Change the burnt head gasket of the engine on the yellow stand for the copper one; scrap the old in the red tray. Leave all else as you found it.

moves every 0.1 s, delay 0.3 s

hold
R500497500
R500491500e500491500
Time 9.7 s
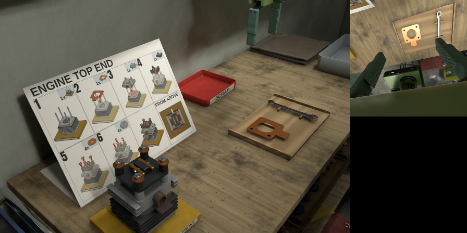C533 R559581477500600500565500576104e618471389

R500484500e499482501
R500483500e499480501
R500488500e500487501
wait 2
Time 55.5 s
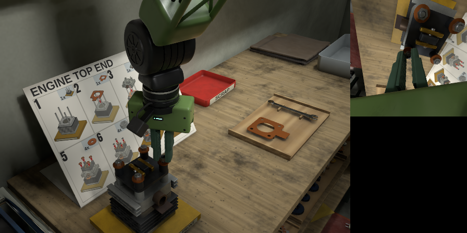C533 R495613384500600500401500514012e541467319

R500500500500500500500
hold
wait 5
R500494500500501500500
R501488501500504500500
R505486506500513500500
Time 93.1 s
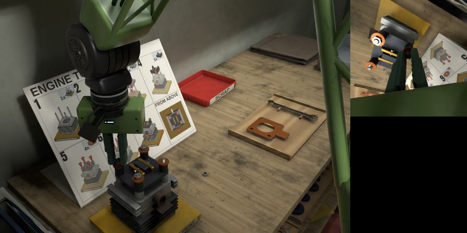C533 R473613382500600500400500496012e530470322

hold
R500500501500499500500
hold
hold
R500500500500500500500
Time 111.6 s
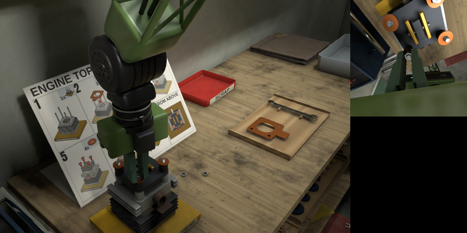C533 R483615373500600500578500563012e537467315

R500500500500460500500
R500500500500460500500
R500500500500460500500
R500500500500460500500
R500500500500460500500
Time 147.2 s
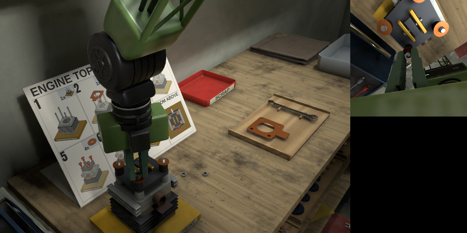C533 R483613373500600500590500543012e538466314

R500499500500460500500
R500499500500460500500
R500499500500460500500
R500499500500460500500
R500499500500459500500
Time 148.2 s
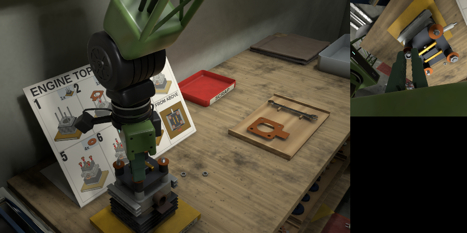C533 R483613373500600500459500591012e538466314

R500499500500460500500
R500499500500460500500
R500499500500460500500
R500499500500461500500
R500500500500469500500
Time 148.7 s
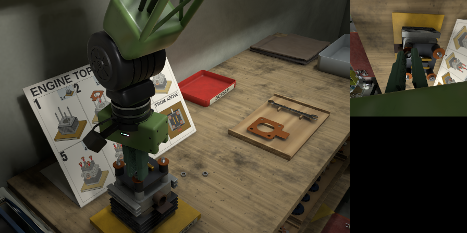C533 R483613373500600500407500538012e538466314

R500500500500484500500
hold
hold
hold
hold
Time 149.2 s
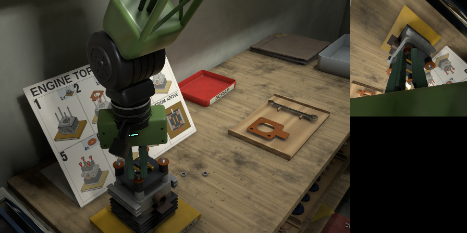C533 R483613373500600500401500487012e538466314

hold
R500501500
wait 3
R500493500500501500500
R502487502500503500500
R508484507500512500500
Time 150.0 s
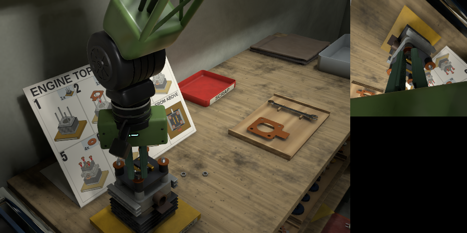C533 R483613373500600500401500487012e538466314

R514486514500523500500
R522490522500532500500
R529496527500537500500
R531502530500539500500
R530507529500539499500
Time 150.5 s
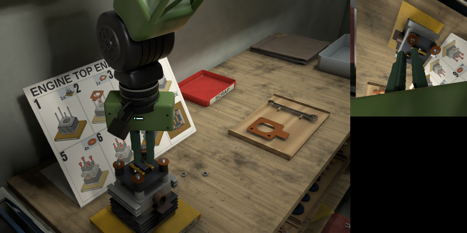C533 R488606377500600500401500512012e542465312

R529513528500539499500
R528518527501540499500
R526522525501540499500
R523527523501539499500
R521531520500539500500
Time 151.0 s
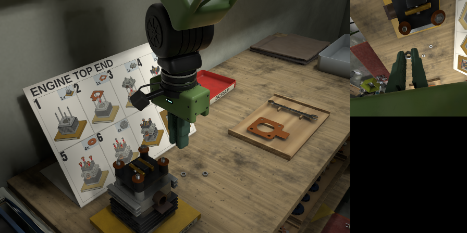C533 R504610392499600499435500576012e545466319

R518534517500540500500
R515537515500540499500
R512539512500539499500
R510540509501539500500
R507540507501540500500
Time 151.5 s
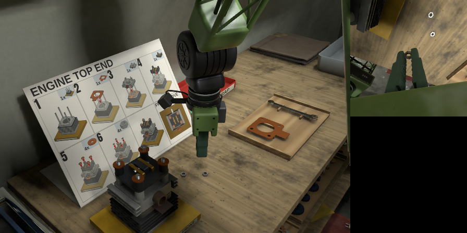C533 R515626404500600499506501600012e544471336

R504539505500538500500
R503536502500534500500
R502528501501526500500
R501520500500517500500
R500514500500508500500
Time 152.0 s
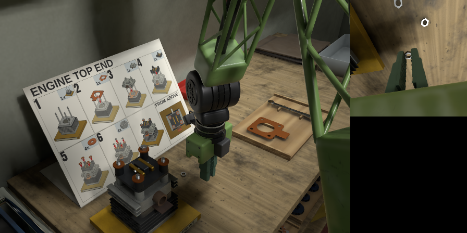C533 R520648408500600500571500570012e538481358

R500510500
R500505500
R500501500500500500510
R500500500500500500507
hold
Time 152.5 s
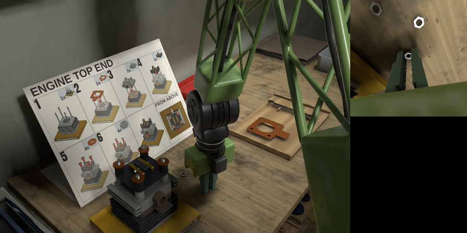C533 R520657408500600500585500553012e535487368

hold
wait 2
R500492500500501500500
R499483500500504500500
R498470500500515500500
R497461499500527500500
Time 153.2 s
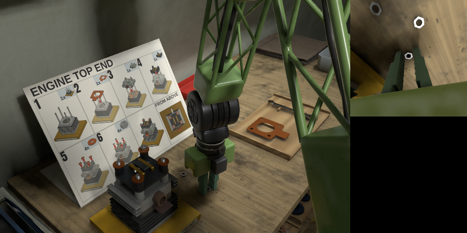C533 R520657408500600500585500553019e535487368

R494454497500534500500
R490452496500537500500
R485454494500537500500
R481456493500536500500
R477461492499535500500
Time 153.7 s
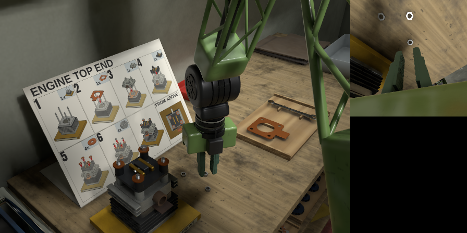C533 R518640408500600500598500520019e540478352

R474466491499534500500
R471470489500533500500
R468475488500532500500
R467478488500532501500
R464485487500532501500
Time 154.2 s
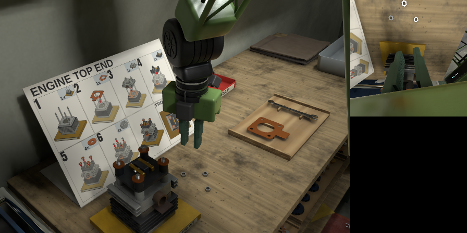C533 R507617403500600500589500454019e542470332

R463491486500531500500
R471501489500525500500
R483507494500517501500
R493506498500509501500
R498503500
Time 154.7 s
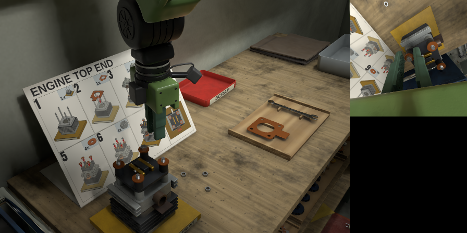C533 R489607396501600500546500411019e538468324

hold
hold
R500506500499501500500
R500511500
R500513500500502500500
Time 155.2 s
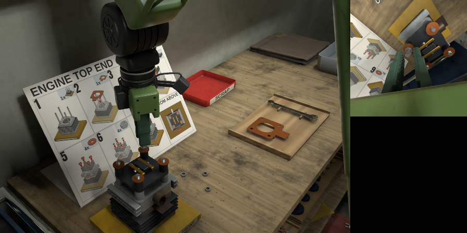C533 R484609395500600500531500405019e536469325

R500510500
R500506500500501500500
hold
hold
R500500500500500500481
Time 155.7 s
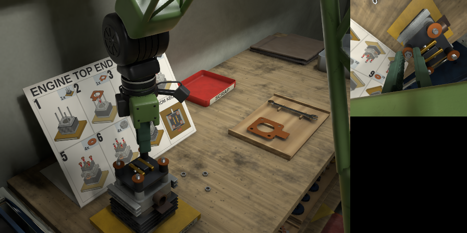C533 R484614394500600500529500404019e534470328

hold
hold
hold
hold
hold
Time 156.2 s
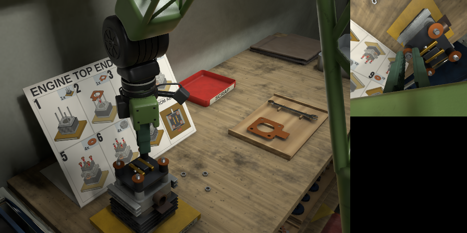C533 R484614395500600500528500404013e533470328

R500500500500497500500
R500500500500483500500
R500500500500468500500
R500500500500461500500
R500500500500460500500
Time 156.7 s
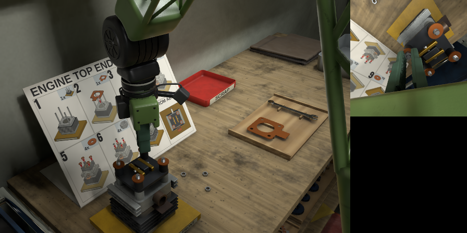C533 R484614395500600500530500405012e533470328

R500500500500460500500
R500500500500459500500
R500500500500459500500
R500500500500460500500
R500500500500460500500
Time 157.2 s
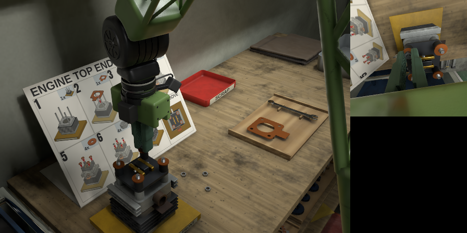C533 R484614395500600500584500446012e533470328

R500500500500460500500
R500500500500460500500
R500500500500460500500
R500500500500460500500
R500500500500459500500
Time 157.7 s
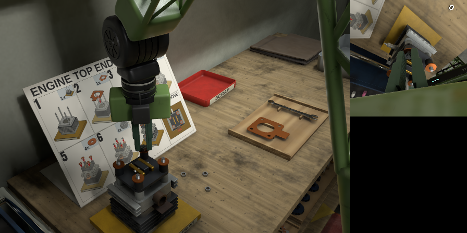C533 R484614395500600500598500520012e533470328

R500500500500459500500
R501500500500460500500
R501500500500460500500
R501500500500460500500
R501500500500460500500
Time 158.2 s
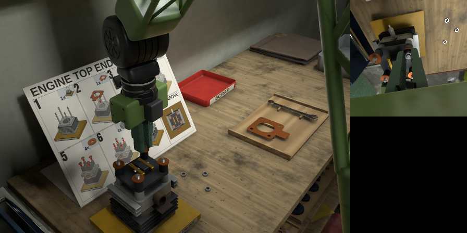C533 R484614395500600500556500583012e533470328

R501500500500460500500
R501500500500460500500
R501500500500460500500
R501500500500459500500
R501500500501459500500
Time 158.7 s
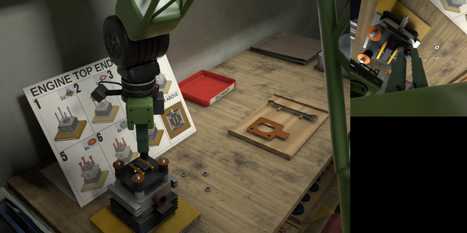C533 R484614394500600500484500599012e533470328

R501500500501460500500
R501500500500460500500
R501500500500460499500
R501500501500460500500
R500500501500460500500
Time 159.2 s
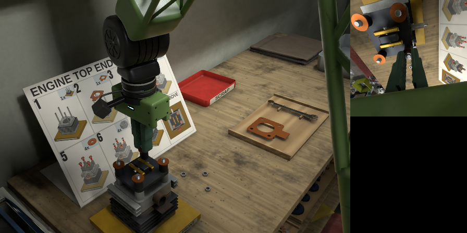C533 R484614394499600500420500560012e534470328

R500500501500463500500
R500500501501472500500
R500500501501482500500
R500500501500491500500
hold
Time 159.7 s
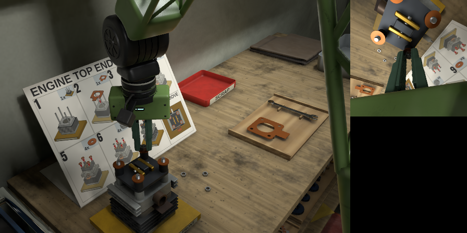C533 R484614394500600499401500489012e533470328

hold
R500500500500500500500
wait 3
R500500501500500500510
R500500500500500500507
R500500500
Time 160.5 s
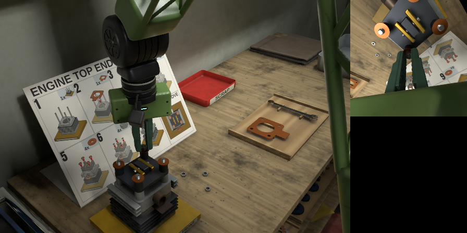C533 R484614394500600500404500472012e533470328

hold
hold
R500500500500510500500
R500500500500525500500
R500500500500534500500
R500500500500538500500
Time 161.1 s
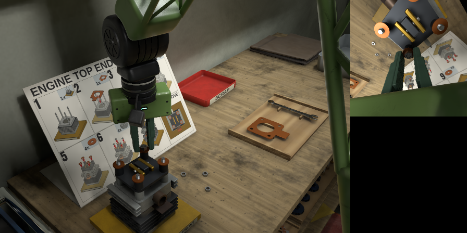C533 R484614395500600500404500472019e533470328

R500500500500539500500
R500500500500540500500
R500500500500540500500
R500500500500540500500
R500500500500540500500
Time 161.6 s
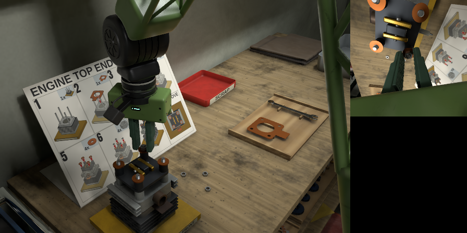C533 R484614394500600500405500532019e533470328

R500500500500540500500
R500500500500541500500
R500500500500541500500
R500500500500540500500
R500500500500540500500
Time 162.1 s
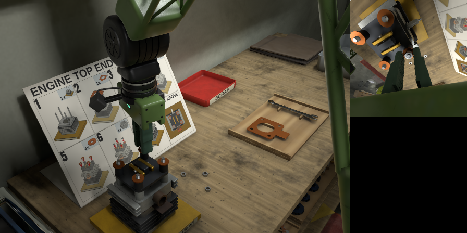C533 R484614394500600500454500589019e534470328

R500500500500540500500
R500500500500540500500
R500500500499540500500
R500500500499540500500
R500500500500540500500
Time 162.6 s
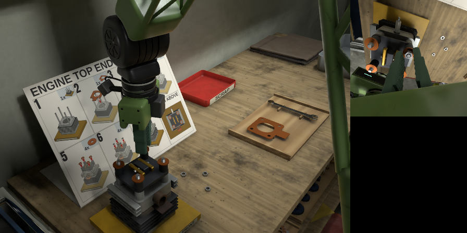C533 R484614394500600500522500598019e534470328

R500500500500540500500
R500500500500541500500
R500500501500541500500
R500500500500540500500
R500500500500540500500
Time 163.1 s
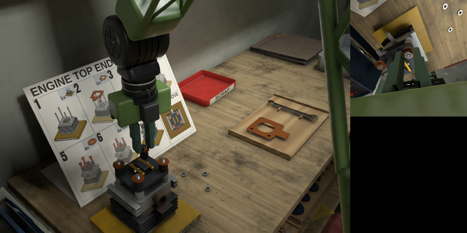C533 R484614394500600500587500549019e534470328

R500500500500540500500
R500500500500540500500
R500500500500540500500
R500500500500540500500
R500500500500541500500
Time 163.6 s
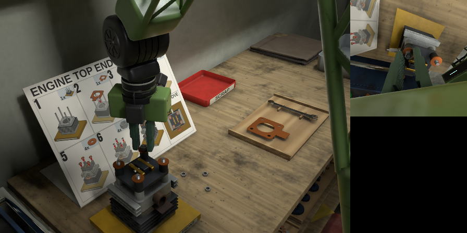C533 R484614395500600500597500474019e534470328

R500500500500541500500
R500500500500540500500
R500500500500540500500
R500500500500540500500
R500500500500537500500
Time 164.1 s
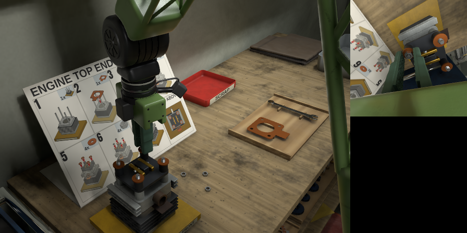C533 R484614395500600500551500414019e533470328

R500500500500533500500
R500500500500521500500
R500500500500508500500
hold
R500500500500500500481
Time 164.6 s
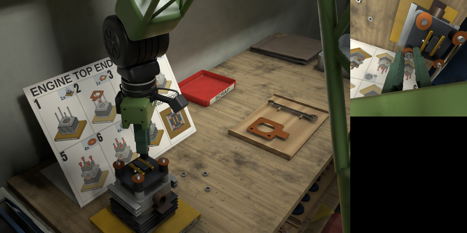C533 R484614395500600500482500402019e533470328

hold
hold
hold
R500500500500498500500
R500500500500484500500
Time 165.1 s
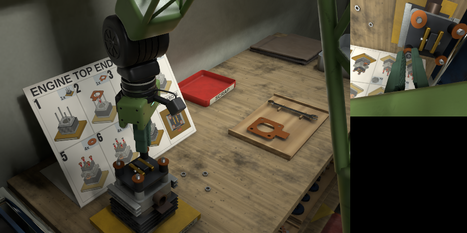C533 R484614395500600500475500403013e533470328

R500500500500468500500
R500500500500461500500
R500500500500460500500
R500500500500460500500
R500500500500460500500
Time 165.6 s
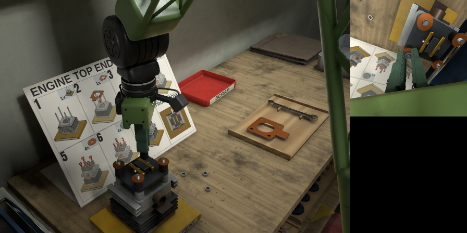C533 R484614395500600500499500400012e533470328

R500500500500460500500
R500500500500460500500
R500500500500460500500
R500500500500459500500
R500500500500459500500
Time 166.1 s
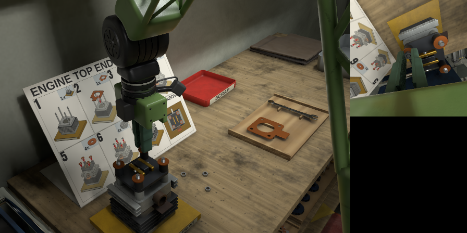C533 R484614395500600500569500427012e533470328

R500500500500460500500
R500500500500460500500
R500500500500460500500
R500500500500460500500
R500500500500460500500
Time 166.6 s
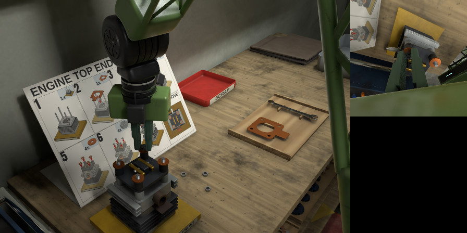C533 R484614395500600500600500496012e533470328

R500500500500460500500
R500500500500460500500
R500500500500459500500
R500500500500459500500
R500500500500460500500
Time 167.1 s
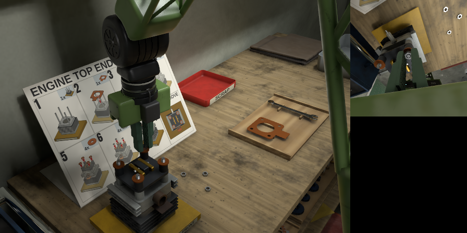C533 R484614395500600500575500566012e533470328

R500500500500460500500
R500500500500460500500
R500500500500460500500
R500500500500460500500
R500500500500460500500
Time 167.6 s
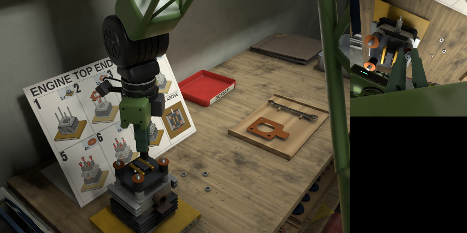C533 R484614395500600500508500600012e533470328

R500500500500460500500
R500500500500459500500
R500500500500459500500
R500500500500460500500
R500500500500460500500
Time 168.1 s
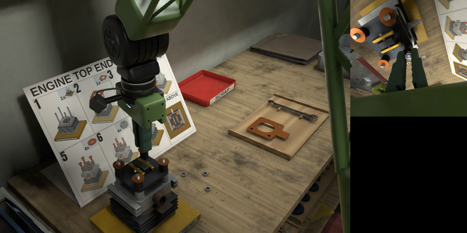C533 R484614395500600500436500577012e534470328

R500500500500460500500
R500500500500460500500
R500500500500459500500
R500500500500463500500
R500500500500478500500
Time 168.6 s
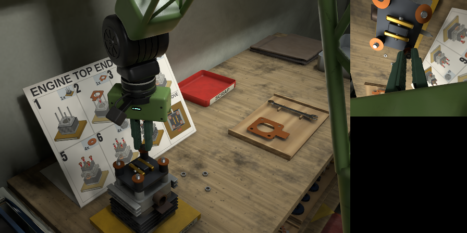C533 R484614394500600500401500511012e533470328

hold
R500500500500499500500
hold
R500500500500500500510
R500500500500500500507
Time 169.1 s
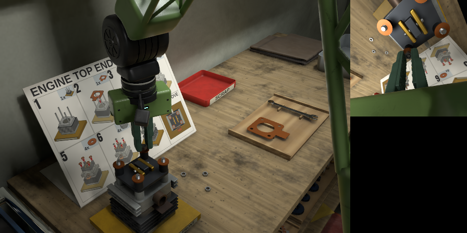C533 R484614394500600500408500461012e534470328

hold
hold
R500500500500504500500
R500500500500519500500
R500500500500533500500
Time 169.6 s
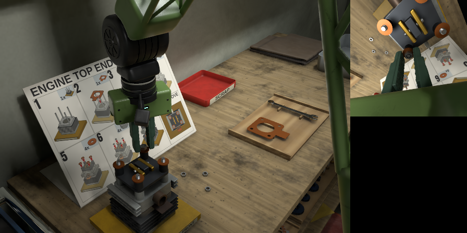C533 R484614394500600500408500461019e534470328

R500500500500539500500
R500500500500541500500
R500500500500541500500
R500500500500540500500
R500500500500540500500
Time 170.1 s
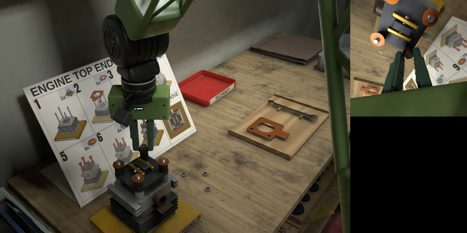C533 R484614394500600500401500510019e534470328

R500500500500540500500
R500500500500540500500
R500500500500540500500
R500500500500540500500
R500500500500540500500
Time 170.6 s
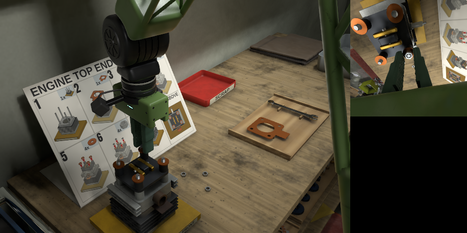C533 R484614394500600500436500576019e534470328

R500500500500541500500
R500500500500541500500
R500500500500540500500
R500500500500540500500
R500500500500540500500
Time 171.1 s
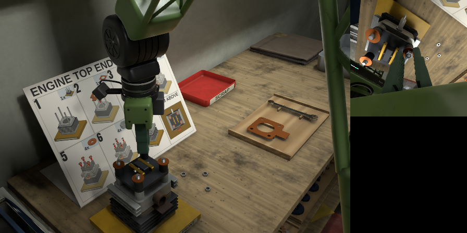C533 R484614394500600500507500600019e534470328

R500500500500540500500
R500500500500540500500
R500500500500540500500
R500500500500540500500
R500500500500541500500
